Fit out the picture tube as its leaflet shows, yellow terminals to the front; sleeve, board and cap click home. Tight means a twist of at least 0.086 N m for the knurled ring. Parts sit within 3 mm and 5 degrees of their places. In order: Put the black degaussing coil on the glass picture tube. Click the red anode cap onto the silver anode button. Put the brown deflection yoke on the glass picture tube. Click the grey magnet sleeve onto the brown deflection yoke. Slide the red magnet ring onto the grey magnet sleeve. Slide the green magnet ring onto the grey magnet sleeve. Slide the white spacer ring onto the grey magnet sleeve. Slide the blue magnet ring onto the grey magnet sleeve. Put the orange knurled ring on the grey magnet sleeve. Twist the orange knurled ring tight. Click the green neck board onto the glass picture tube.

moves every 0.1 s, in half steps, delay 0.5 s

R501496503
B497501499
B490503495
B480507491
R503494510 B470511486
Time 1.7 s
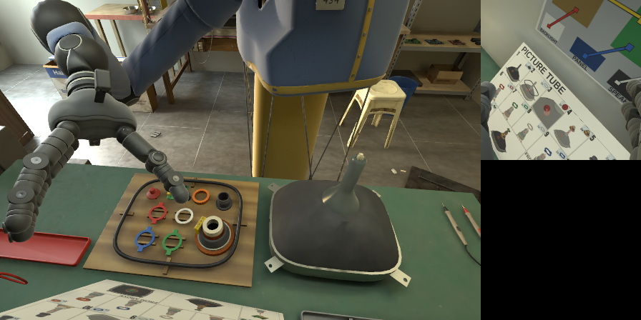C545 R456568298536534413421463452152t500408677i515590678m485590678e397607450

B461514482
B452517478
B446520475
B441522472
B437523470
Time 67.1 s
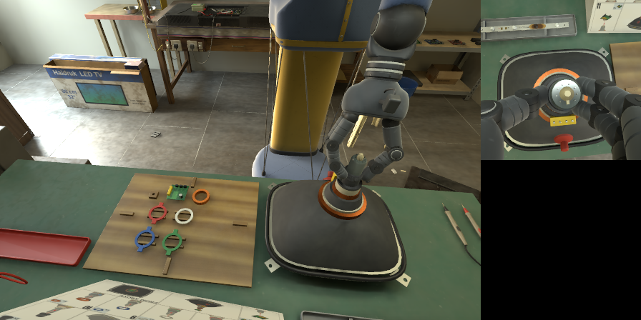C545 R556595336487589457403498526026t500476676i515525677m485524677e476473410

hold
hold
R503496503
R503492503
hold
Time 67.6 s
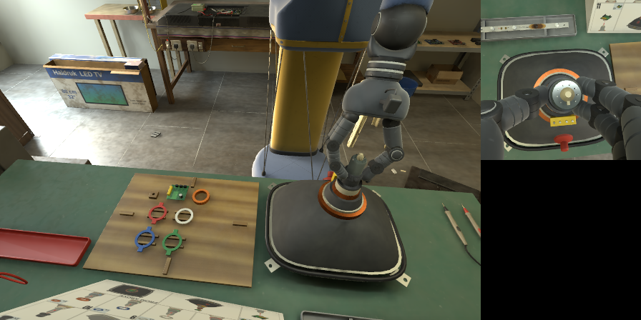C545 R557595336487589457403498526026t500477676i515526678m485525677e476473410

hold
Rt500520492i500483495m500484495
Rt500507498i500494499m500495499
Rt500499500i500501500m500501500
Rt500498500i500502500m500502500
Rt500497499i500503499m500503499
Rt500497499i500503499m500504499
Rt500494500i500504500m500504500
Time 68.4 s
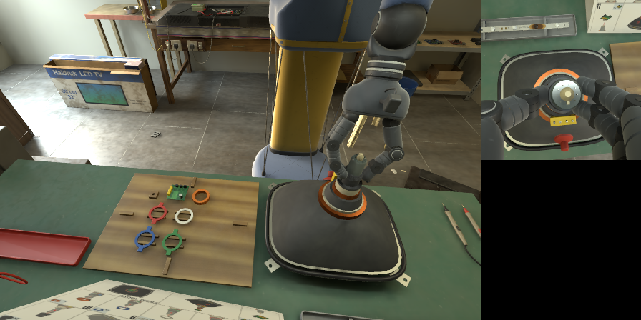C545 R557594336487589457403498526027t500476676i515526678m485525677e476473410

R501498503t500495501i500502501
Rm500501501
hold
Rt500499500
hold
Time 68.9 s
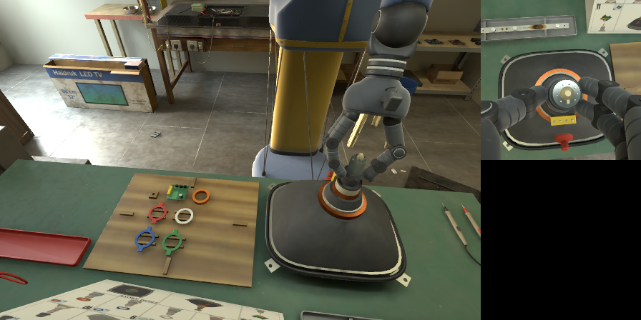C545 R557594336487589457403498526035t500472676i515530678m485529677e476473410

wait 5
R501476503
R503456510
R509454535
R518470563502500501500
R532484585502498501500e513472506
R542498597e533450507
R554522595502494501500e548466496
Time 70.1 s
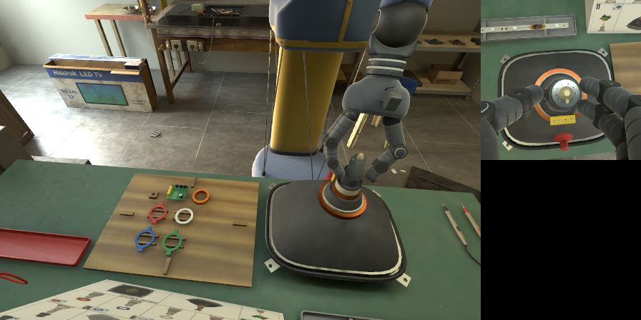C545 R556593337487589457403498526042t500467676i515532679m485531678e476472411

R559544586502492501500e549502481
R561566574503492499500e544530471
R555576566503492497500
R551586556503492499500
R544592545503492499500
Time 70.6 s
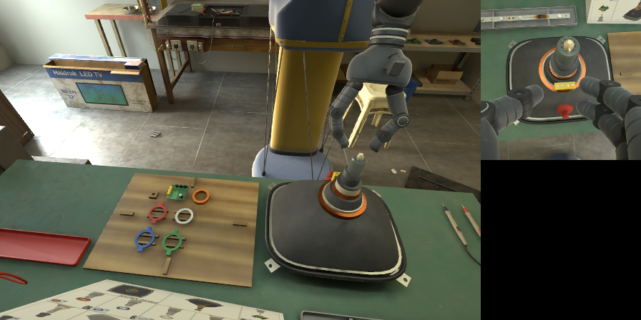C545 R562586353488589457403498525042t500467676i515532679m485531678e479462414

R536602531503492499500
R531606521501494498500e530582468
R523602514501494498500
R518592510
R508578507e495586483
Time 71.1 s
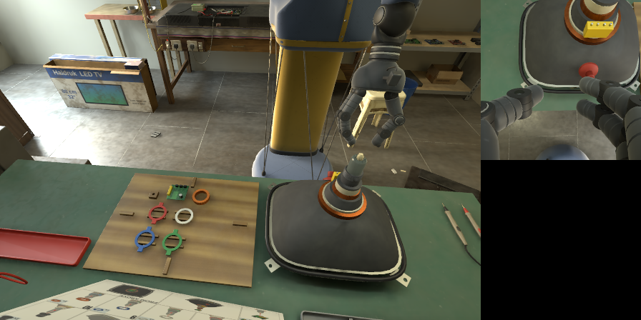C545 R577604372491590457402499518042t500467676i515532679m485531678e493469406

R505564504500498500500e489580488
R501556503e490562492
R502548501e502542494
R501530503e499526497
hold
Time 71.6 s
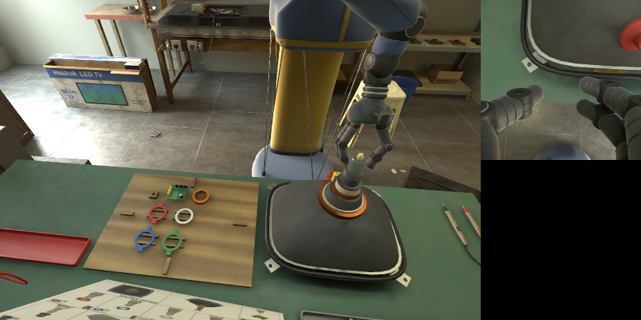C545 R584631377494591459401499512042t500467676i515531679m485531678e501489398

hold
hold
R501498498
R498500493
R496500492
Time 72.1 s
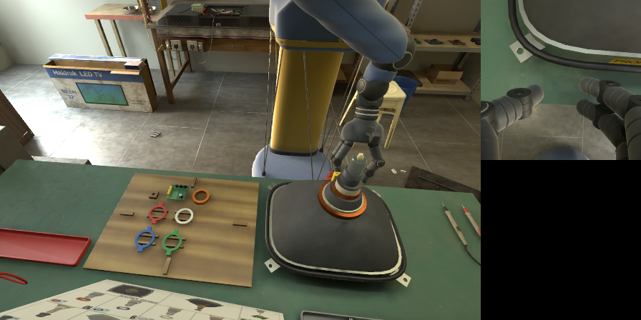C545 R584645377495591459401499511042t500467676i515531679m485531678e502503396

R496500492
R498500493
R498500493
hold
Ri500500499
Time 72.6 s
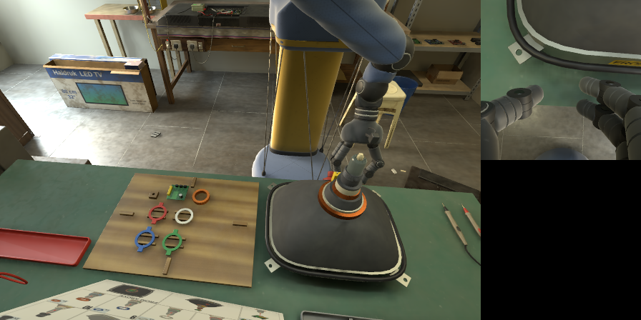C545 R584645376495591459401499511042t500467676i515531679m485531678e501503396

hold
hold
R501468509
R497436514
R477416517
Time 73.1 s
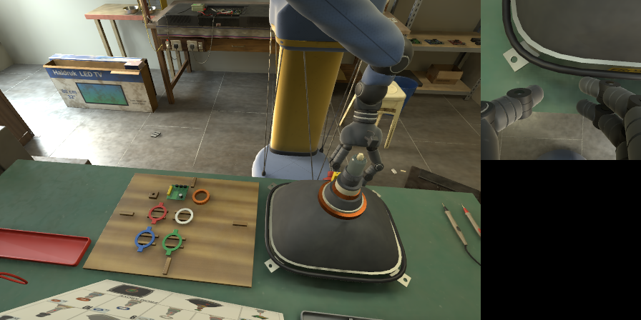C545 R582646374495591459401499511042t500467676i515531679m485531678e500504396

R455416520
R433422515e423434533
R416432509t500495500i500505500m500505500
R404448503501500498500
R399462499
R393480490501500496500m500502500
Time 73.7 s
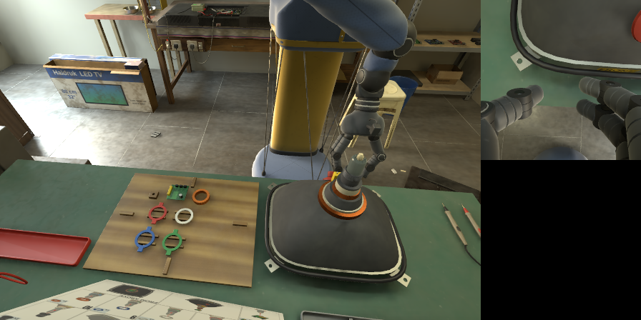C545 R580635376495591458401500511041t500467676i515531678m485531678e496496398

R394496482499500496500e364512569
R393508478495500496500e371522572
R395514478492498497500e381530573
R397516479491500501500e390534572
R395516478489502502500e399544573
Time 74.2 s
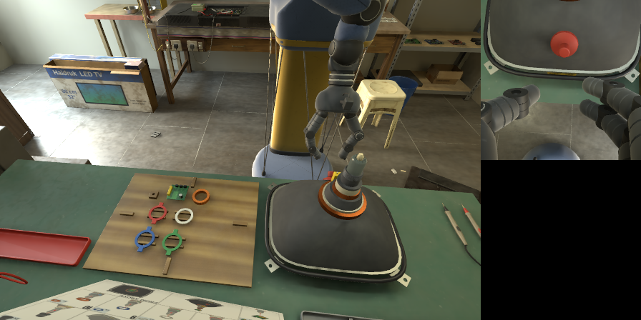C545 R558620378496591458401501511050t500463676i515536678m485535678e470483410

R396516477485502506500e397566578
R395516478487502508500e405566579
R393516478490502509500e424546571
R396516477494502511500e434544568
R398514475501502509500e438550568
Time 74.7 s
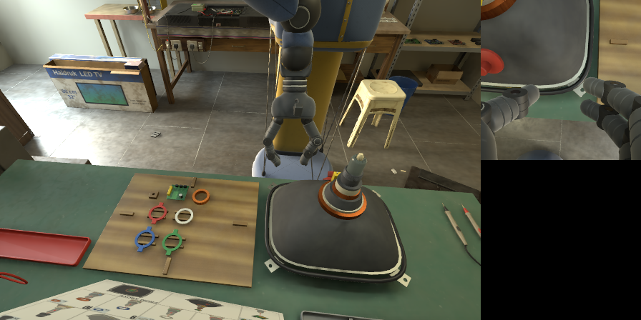C545 R529622372499589455401504510051t500462676i515536678m485536678e439488428

R396516477508504507500e449536561
R395512472518502504500e468506544
R397512473525502500500
R399512473532502498500
R399510473535502495500
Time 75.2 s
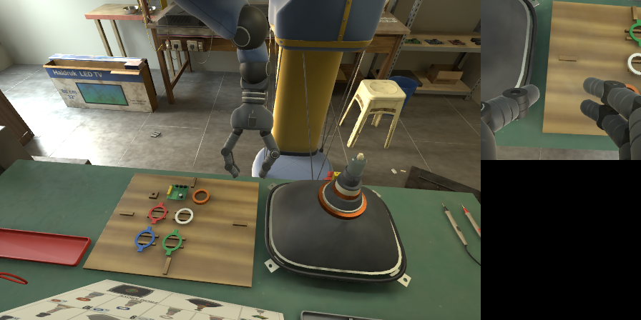C545 R501626366492585447401498512051t500462676i515536678m485536678e417500447

R404512473536500493500
R405516474537500492500e521500469
R405522474535502491500e530504457
R405526474532502492500
R420528481521500495500
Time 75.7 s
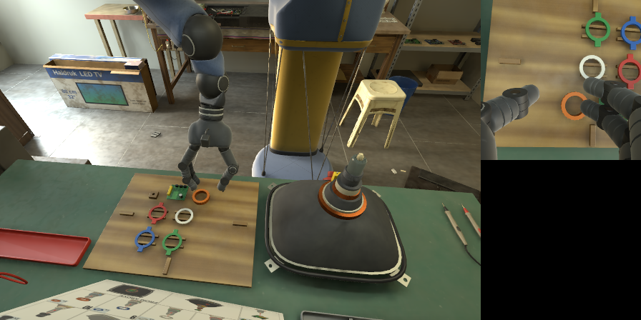C545 R473631359490593464401494513051t500462676i515536678m485536678e410504457

R443522487511500498500
R470512496
hold
hold
hold
